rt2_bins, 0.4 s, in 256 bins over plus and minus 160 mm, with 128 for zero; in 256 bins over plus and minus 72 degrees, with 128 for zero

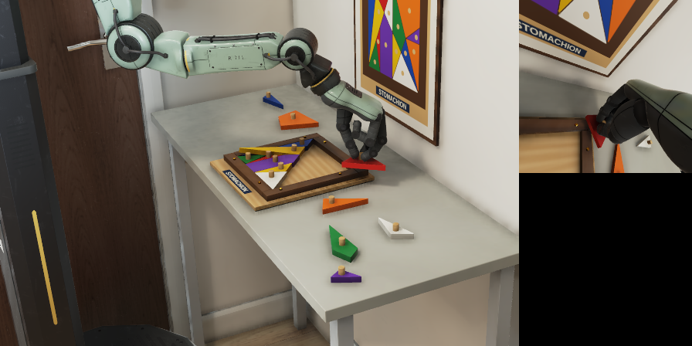R 531 -345 78, -1 0 -100, 81 -58 -1, 1, tips 20 44 148, 31 63 149, 8 65 150, -14 51 68. Base. Camera -394 -1739 834, 40 81 -43, 88 -47 -6

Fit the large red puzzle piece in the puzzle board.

0 125 153 128 128 127 175 255 128 128 128 128 128 128 128 128 128 128 128 128 128 128 128
